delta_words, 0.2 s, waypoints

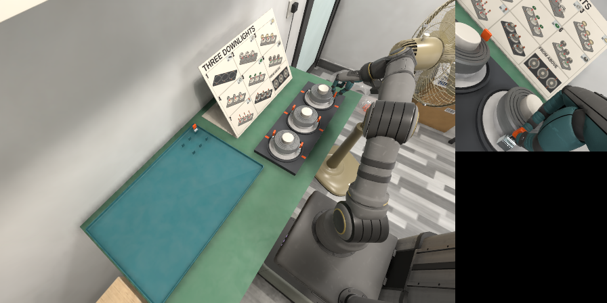R 392 612 614, -7 100 4, -80 -8 60, 0, tips 13 34 104, 14 46 104, 6 38 53. Base. Camera 688, -4 86 51, 100 5 0

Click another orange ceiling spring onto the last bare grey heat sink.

R down 10 near 1 tipaway 0 open 1t503518492i504482491m500500499 B500500500
